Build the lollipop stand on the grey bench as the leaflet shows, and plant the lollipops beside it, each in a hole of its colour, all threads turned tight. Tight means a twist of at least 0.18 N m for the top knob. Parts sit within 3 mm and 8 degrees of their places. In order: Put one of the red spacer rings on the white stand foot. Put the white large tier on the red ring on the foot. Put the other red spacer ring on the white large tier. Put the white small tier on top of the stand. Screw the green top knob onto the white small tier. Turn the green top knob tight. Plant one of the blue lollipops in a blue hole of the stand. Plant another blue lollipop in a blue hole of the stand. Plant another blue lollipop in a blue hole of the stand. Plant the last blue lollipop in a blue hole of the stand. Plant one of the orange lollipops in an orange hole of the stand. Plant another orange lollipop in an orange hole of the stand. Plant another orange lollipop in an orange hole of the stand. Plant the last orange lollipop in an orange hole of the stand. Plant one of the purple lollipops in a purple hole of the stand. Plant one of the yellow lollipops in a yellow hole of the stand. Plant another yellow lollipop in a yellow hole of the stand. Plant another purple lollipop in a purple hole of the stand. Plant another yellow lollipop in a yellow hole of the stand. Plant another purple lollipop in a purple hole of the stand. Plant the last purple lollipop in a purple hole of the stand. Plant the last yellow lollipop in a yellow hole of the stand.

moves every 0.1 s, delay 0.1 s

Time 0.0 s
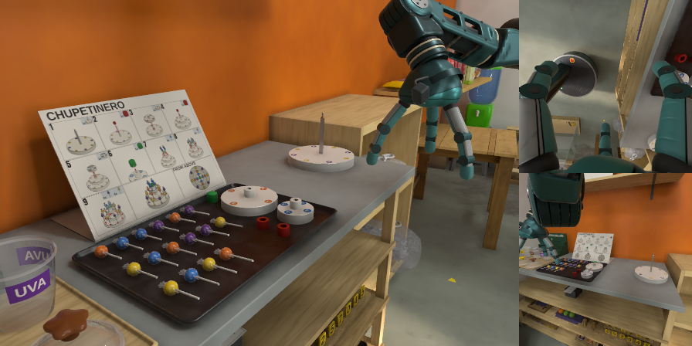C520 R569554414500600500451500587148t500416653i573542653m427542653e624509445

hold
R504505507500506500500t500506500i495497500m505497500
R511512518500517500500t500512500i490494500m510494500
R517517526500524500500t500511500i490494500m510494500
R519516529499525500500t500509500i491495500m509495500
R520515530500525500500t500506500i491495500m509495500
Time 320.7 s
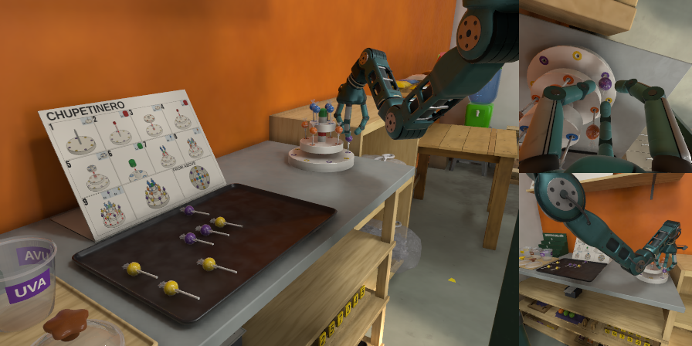C520 R574581579500600501562501421035t500474653i522513653m478513652e595559510

R500502500
Rt500506500i495497500m504498500
Rt500506500i495497500m504497500
Rt500506500i495497500m504497500
Rt500506500i495497500m504497500
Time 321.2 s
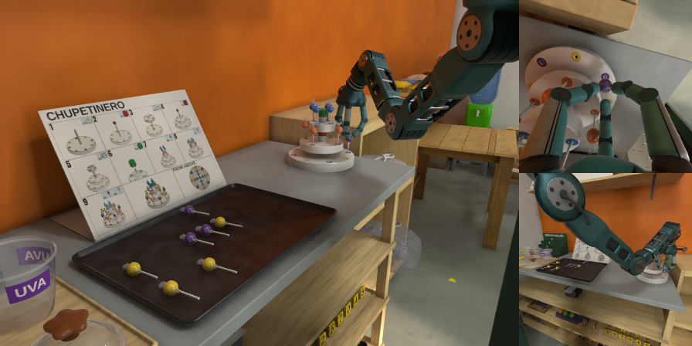C520 R574583579500600500560500420021t500482653i516509653m482510653e595559510

Rt500506500i495497500m505497500
Rt500506500i495497500m505497500
Rt500500499i499500499m505497500
Rm505497500
Rt500499499m505497500
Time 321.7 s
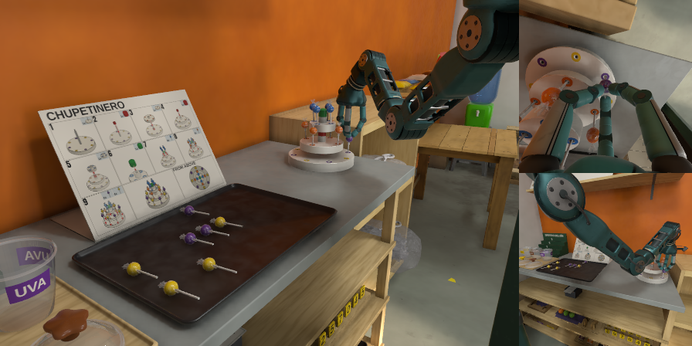C520 R574582579500600500560500420009t500488653i512507654m489506653e595559510

Rm505497500
Rt500502499i496498498m502499498
Rt500504499i494497498m503498497
hold
Ri495497498
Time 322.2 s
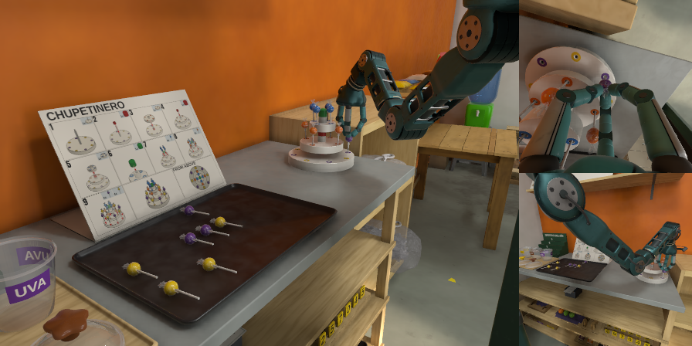C520 R574583579500600500560500420006t500487652i512507652m494504652e595559510

hold
Rt500503498
hold
R500490500
R500477499500499500500
R501463497506494495500
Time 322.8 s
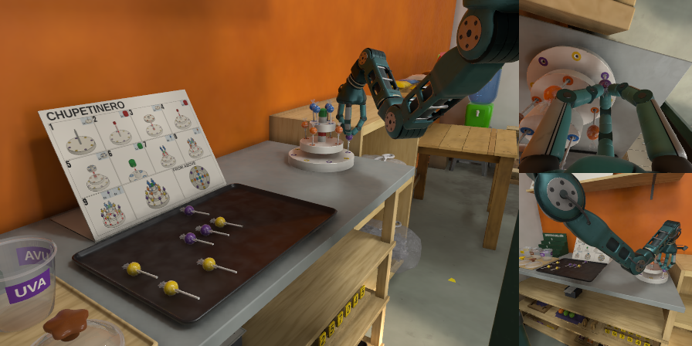C520 R574580579500600500560500420004t500488652i511506653m494503651e595559510

R502454493512488488500
R501449488518486484500
R498449485521487485500
R488454491521488490500
R477459500520487496500
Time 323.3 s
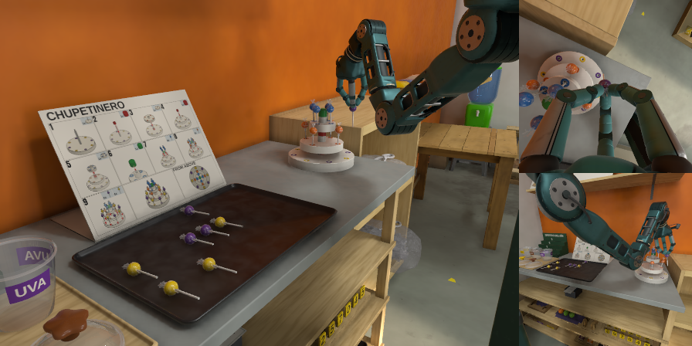C520 R574554575518593531576507436004t500488652i511506653m494503651e589556511

R466470509515487503500
R457481515509487507500
R452493516503486509500
R451502514498484510500
R452513508493483508500
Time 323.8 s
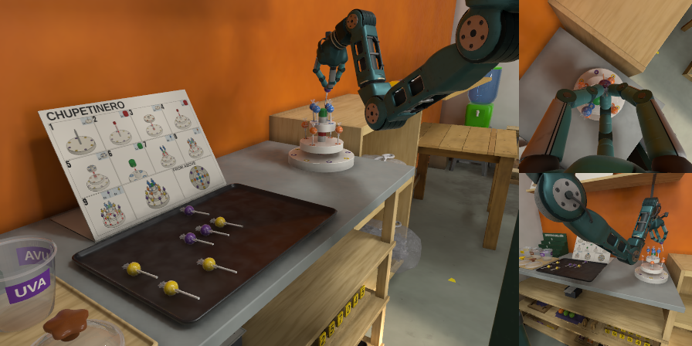C520 R552543581500587550588524459004t500488652i511506653m494503651e582553511

R455523502489481505500
R462532493486479500500
R470538485484476494500
R479540480484475488500
R486540479484475483500
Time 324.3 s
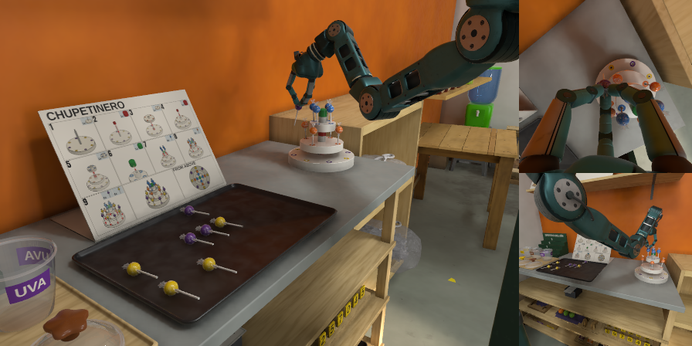C520 R531558578487596524598516490004t500488652i511506653m494503651e578546514

R491534484487481485500
R494525491491490489500
R497516496495496494500
R500509498i495497497m501499499
R501504499
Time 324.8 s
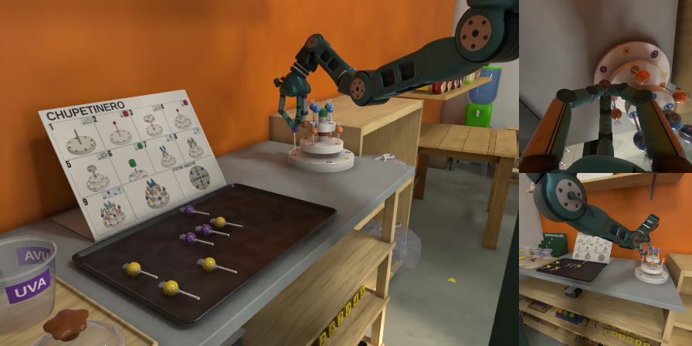C520 R528572571503600505599496512004t500488652i511506653m494503651e572537516

R500502500
hold
hold
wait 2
R500501500
R500503501
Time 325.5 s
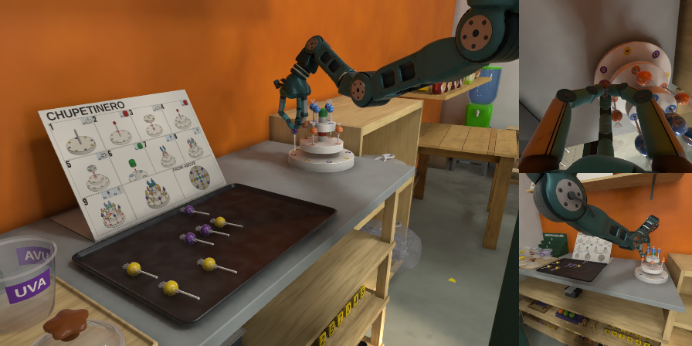C520 R528574571503600505599496512004t500488652i510506652m494503651e572538515

R499505501
R499505501
R499505501
R499505501
R499505501
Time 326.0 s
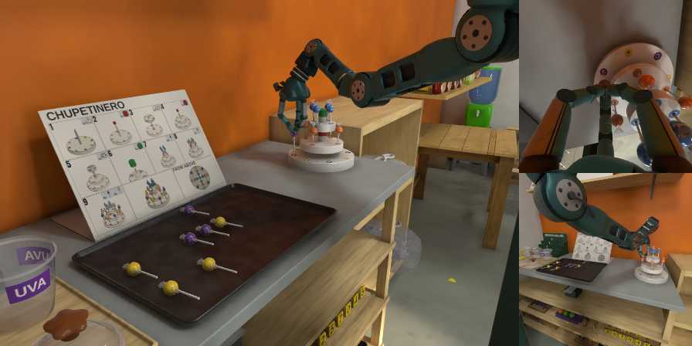C520 R527576572503600505599496512004t500488652i510506652m494503651e572538515

R500505500
R500505500
R500506500
R500506500
R500506500
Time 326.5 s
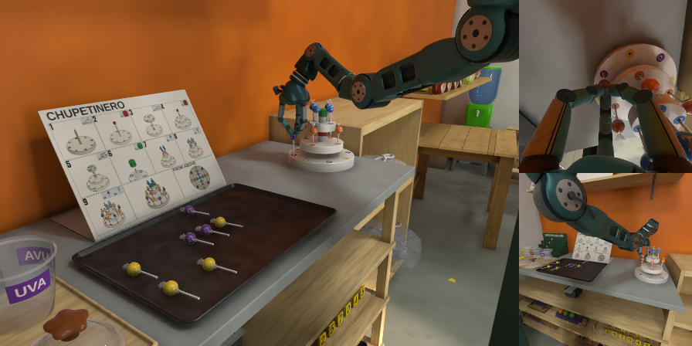C520 R527579572503600506599496512004t500488652i511506652m494503651e572539515

R500506500
R500506499
R500505499
hold
hold
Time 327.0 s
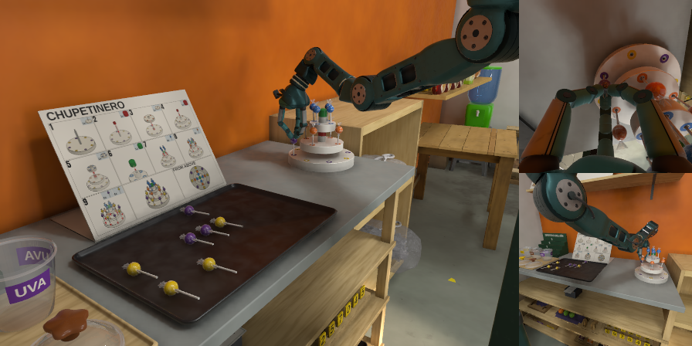C520 R527582572503600506599496512004t500488652i511506652m494503651e572540514

hold
Rt500502499i497499498m501499499
Rt500501500i499500500m500499500
Rt500499500i501500500m499500500
Rt500498500i501501500m498501500
Rt500497500i502501500m498501500
Rt500497500i502501500m497502500
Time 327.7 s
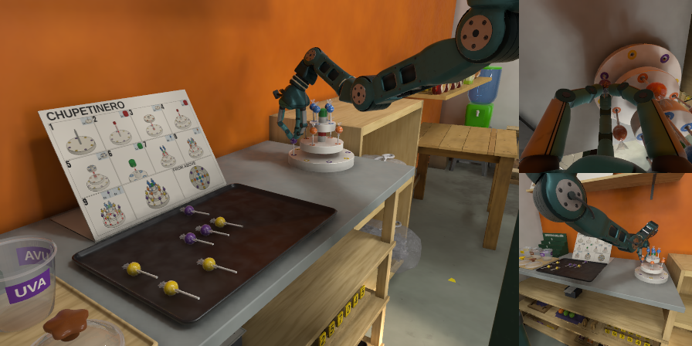C520 R527582572503600505599496512007t500486652i512507652m493504651e572541514

Rt500495500i505503500m493504501
Rm493504501
Rt500498500i502501500m494504501
Ri501500500
R500496500t500497500i503502500m495503500
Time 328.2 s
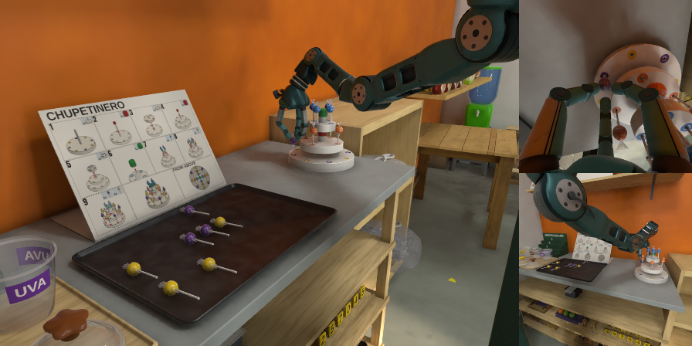C520 R527582572503600505599496512020t500481652i516509652m485508652e573540514

R499484497500499500500t500496500m495503500
R494476489499497500500i503502500
R485479473499494500500
R477487460499492499500
R474495453498491499500
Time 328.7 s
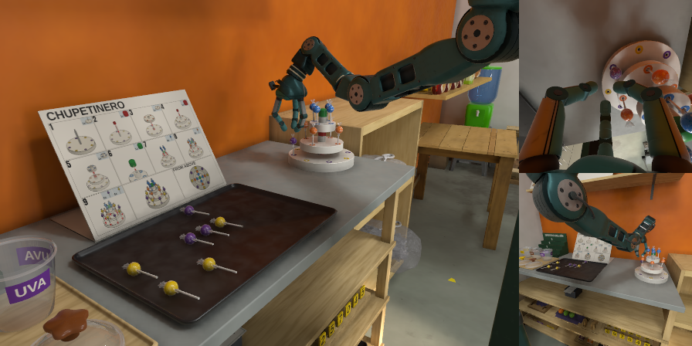C520 R523574564503600505598497519029t500477652i519511652m480511652e570540513

R474499452497492499500
R476502452497493499500
R477504452498493500500
R477505451498493500500
R477504451498493500500
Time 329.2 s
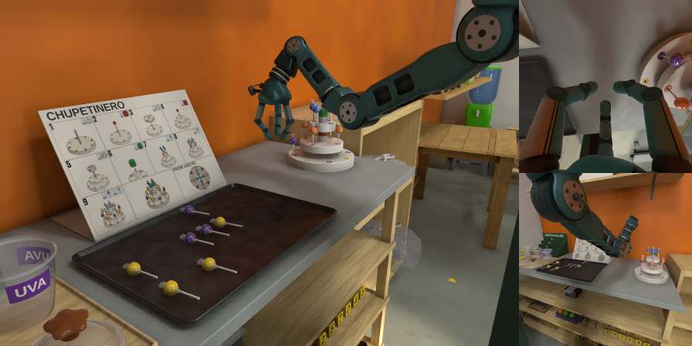C520 R510574538503600502594496533029t500477652i520511652m480512652e562549501

R478504451498493500500
R479505451499493500500
R479504451499493500500
R479503451498493500500
R479503450498493500500
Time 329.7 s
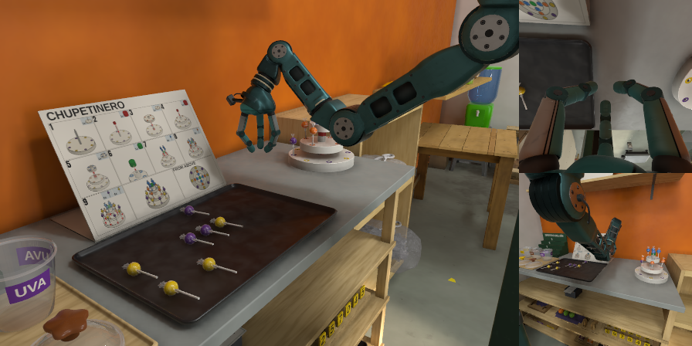C520 R498576511503600501589497545029t500477652i520511652m480512652e555556488

R479504450499493501500
R480503450499493501500
R481503450499493501500
R481504450500493501500
R481505450500493501500
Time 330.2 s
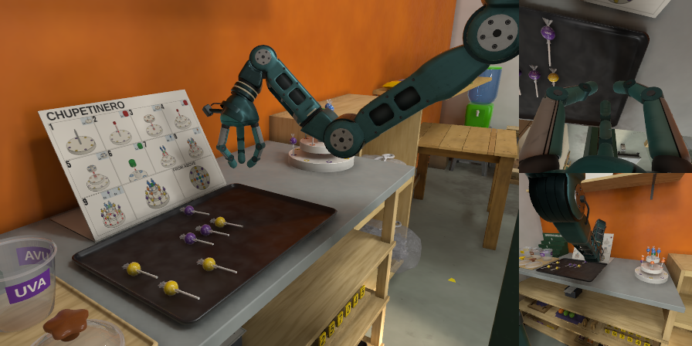C520 R487578484502600500582499557029t500477652i520511652m480512652e549559474

R483506450499492501500
R484509450499492501500
R485515453500491501500
R488519461500492501500
R494518478500495501500
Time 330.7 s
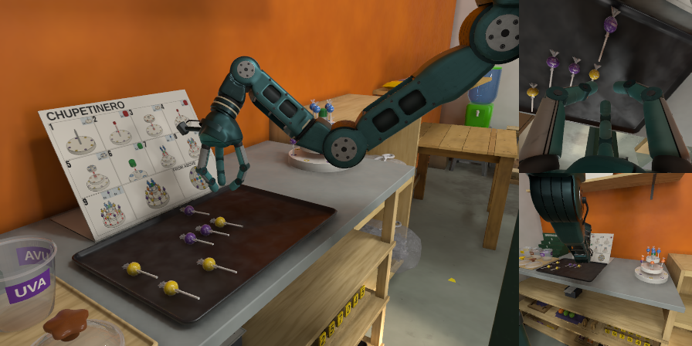C520 R478584458501600500573499569029t500477652i520511652m480512652e545560460

R498515494
R500510501
R500506501
R500503500
hold
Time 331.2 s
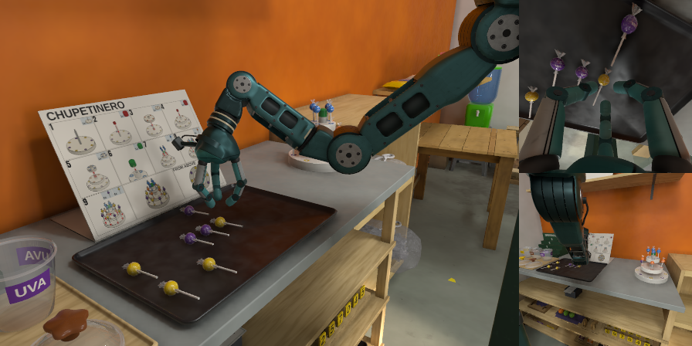C520 R477590454500600500571500570029t500477652i520511652m480512652e547562457

hold
hold
R501512499500496500500
R500523497500494500500
R500525497500496500500
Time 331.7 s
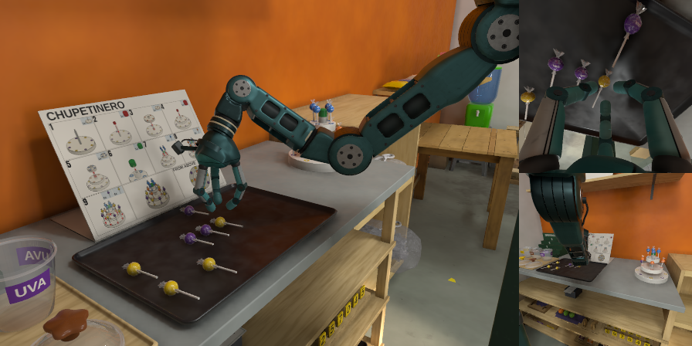C520 R477593454500600500568500573029t500477652i520511652m480512652e547563456

R500521498
R500515499
R500509500
hold
hold
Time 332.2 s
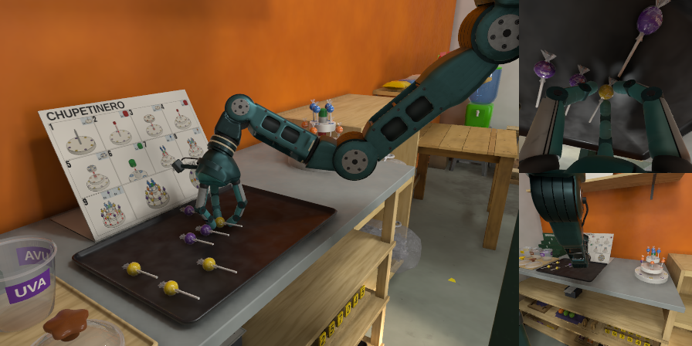C520 R477602453500600500567500574029t500477652i520511652m480512652e550566456

Rt500503500i498499500m502499500
Rt500508500i493496500m507496500
Rt500501499i498499499m502499499
Rt500505498i493496497m507496497
Rt500508496i490494495m509495495
